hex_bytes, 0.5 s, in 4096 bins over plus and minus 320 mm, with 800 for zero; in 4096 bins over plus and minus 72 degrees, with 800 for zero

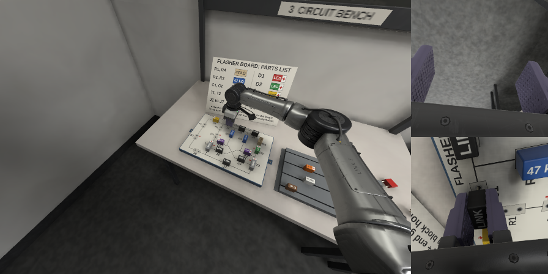R 131 523 512, 0 100 0, -45 0 -89, 17. L -564 293 66, 0 100 0, 43 0 90, 94. Base. Head -25 52. Camera 557, 0 79 62, 100 0 0

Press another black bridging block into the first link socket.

800803850800800800FF7800800800800800800000800800800800800
